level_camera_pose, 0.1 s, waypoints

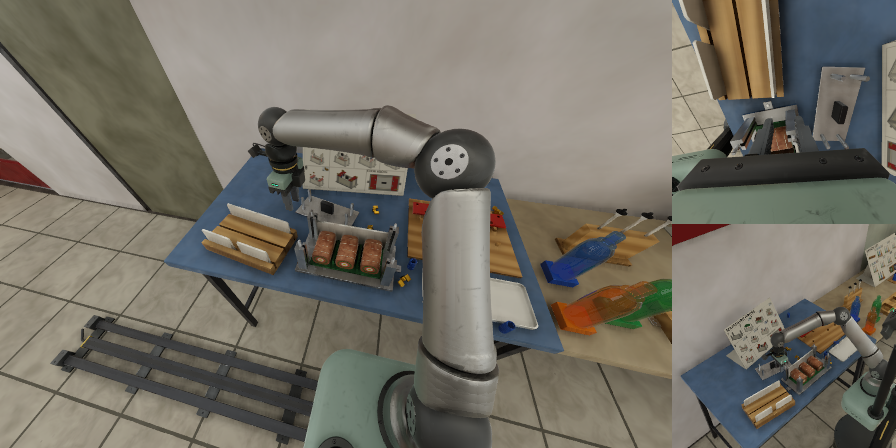R -127 456 474, 1 100 -1, 34 0 94, 30. Base. Head 12 50. Camera 1449, 0 76 65, 100 0 0
R468614368501600499534500594030 B500500500 E500500

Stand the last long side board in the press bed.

R448617372500600500534500594030
